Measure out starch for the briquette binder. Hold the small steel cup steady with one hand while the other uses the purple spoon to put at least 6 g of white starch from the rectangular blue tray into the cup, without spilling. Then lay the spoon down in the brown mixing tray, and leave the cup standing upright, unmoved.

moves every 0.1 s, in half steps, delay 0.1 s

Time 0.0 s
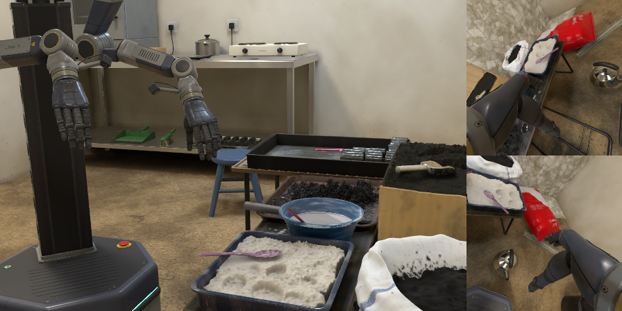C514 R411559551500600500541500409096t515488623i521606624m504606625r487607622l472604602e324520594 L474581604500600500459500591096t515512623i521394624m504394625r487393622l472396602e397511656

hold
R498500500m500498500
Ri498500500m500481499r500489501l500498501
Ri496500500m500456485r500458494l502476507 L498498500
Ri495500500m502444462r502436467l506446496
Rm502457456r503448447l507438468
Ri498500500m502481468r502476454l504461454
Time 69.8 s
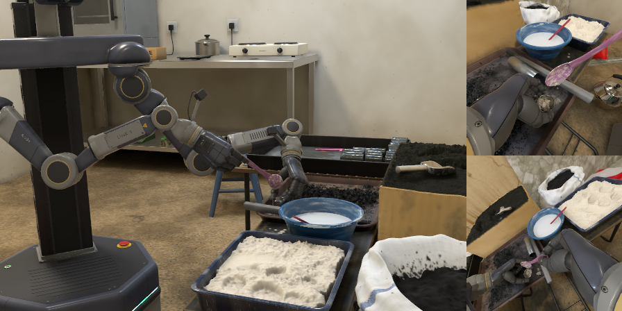C514 R505586598567552553548524416000t515543624i516555625m506545563r490543556l478542551e387587586 L532624623448582474442489581034t515480624i524432625m506429625r490457556l478458551e473596643

hold
hold
hold
hold
hold
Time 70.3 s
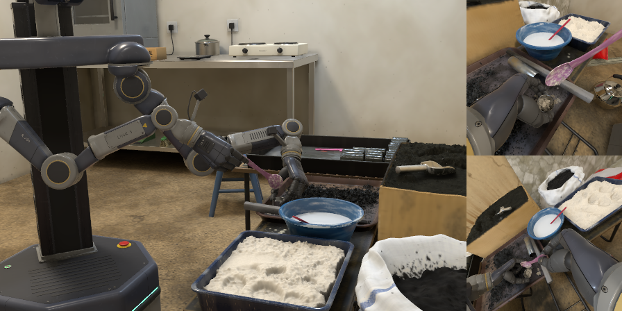C514 R505586598567552553548524416000t515543624i516555625m506545563r490543556l478542551e386587586 L532624623448582474442489581034t515480624i524432625m506429625r490457556l478458551e473596643

hold
hold
hold
hold
hold
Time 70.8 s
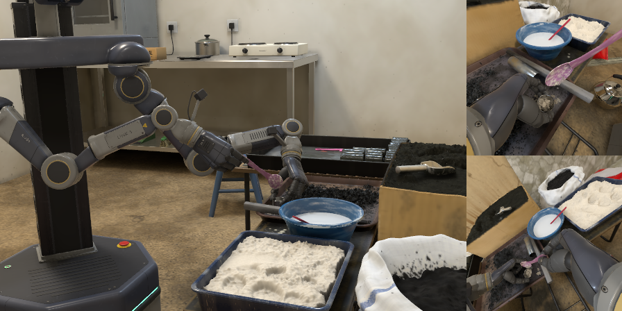C514 R505586598567552553548524416000t515543624i516555625m506545563r490543556l478542551e387587586 L532624623448582474442489581034t515480624i524432625m506429625r490457556l478458551e473596643

hold
hold
hold
hold
hold
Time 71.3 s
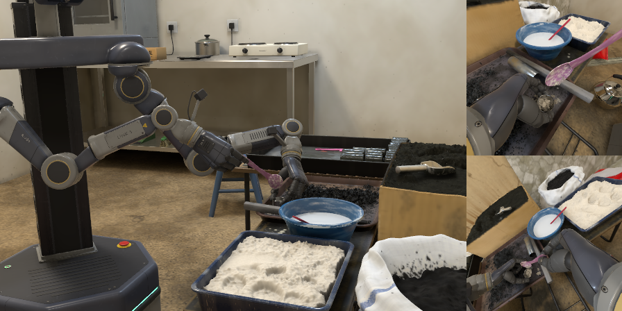C514 R505586598567552553548524416000t515543624i516555625m506545563r490543556l478542551e387587586 L532624623448582474442489581034t515480624i524432625m506429625r490457556l478458551e473596643

hold
hold
hold
hold
hold
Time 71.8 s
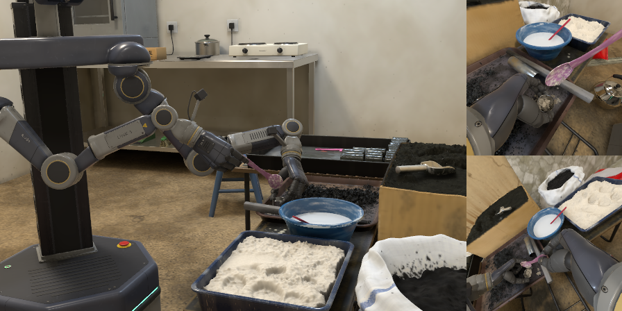C514 R505586598567552553548524416000t515543624i516555625m506545563r490543556l478542551e387587586 L532624623448582474442489581034t515480624i524432625m506429625r490457556l478458551e473596643

hold
hold
R487498487508508501500
R473498473518516502500
R464500462524520501500
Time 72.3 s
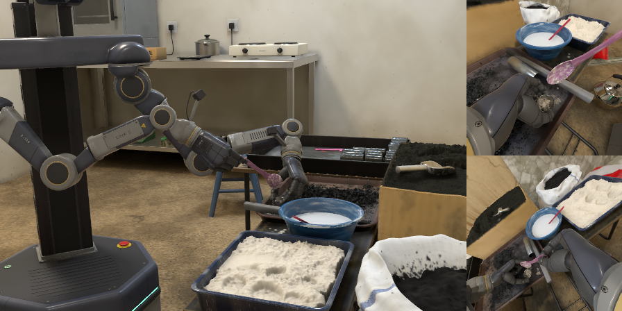C514 R503586596569550552544528415000t515543624i516555625m506545563r490543556l478542551e386588586 L532624623448582474442489581034t515480624i524432625m506429625r490457556l478458551e473596643

R461500458526522503500
R463500456527524505500
R465500456527524505500
R467502455527524505500
R469500457527524505500
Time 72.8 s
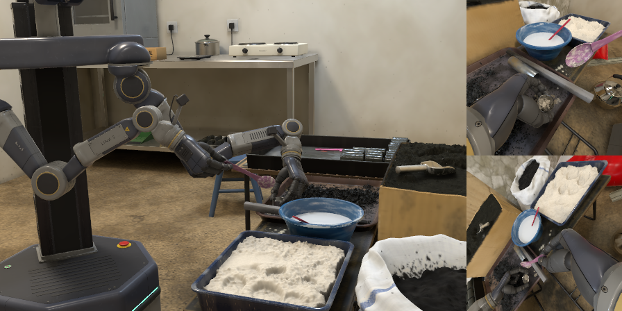C514 R493586583580539546522553418000t515543624i516555625m506545563r490543556l478542551e379594586 L532624623448582474442489581034t515480624i524432625m506429625r490457556l478458551e473596643

R473500459527524507500t506528486
R478498460527524507500
R480496462527526505500
R482498464525526505500
R484500464525526505500
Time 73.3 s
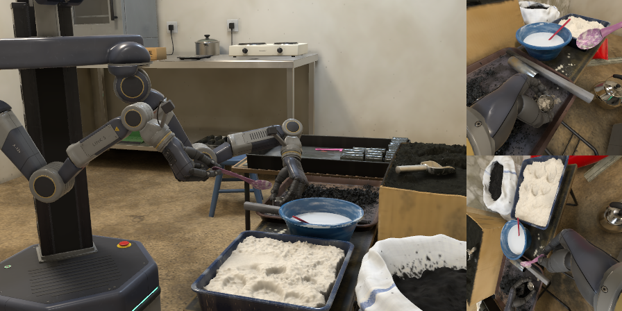C514 R487586573587533537503571430000t516543624i517555625m506545563r490543556l478542551e379594586 L532624623448582474442489581034t515480624i524432625m506429625r490457556l478458551e473596643

R486498463525528505500
R488498459523528508500
R487498455523526508500 Lt501491499i499504500m500505499
R488498447525526507500
R487502439525528507500
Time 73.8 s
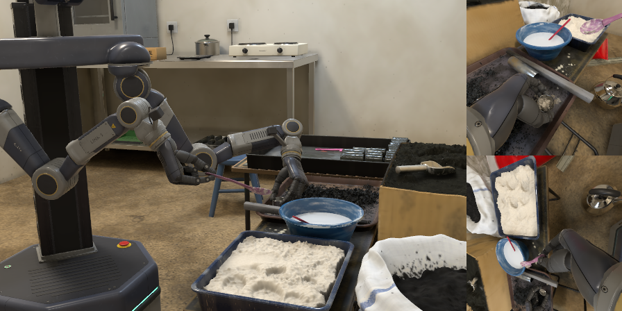C514 R484586561593531521483585450000t516543624i517555625m506545563r490543556l478542551e381592586 L532624623448582474442489581034t515480624i524432625m506429625r490457556l478458551e473596643

R484506427523528508500
R483514415523526508500
R486518405525526505500
R492526404525528505500
R507528415521526506500
